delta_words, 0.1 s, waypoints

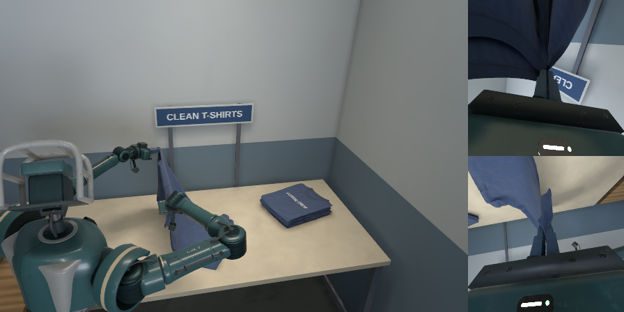R -231 894 1226, -24 68 70, -95 0 -32, 5. L -356 822 1619, 63 24 74, -76 0 65, 2. Base. Camera 2045, 2 46 89, 100 -3 0

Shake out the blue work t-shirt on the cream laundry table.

R left 28 down 1 away 16 tipaway 3 tipleft 1 close 1 L left 31 down 2 away 16 tipaway 0 close 2 B500500500
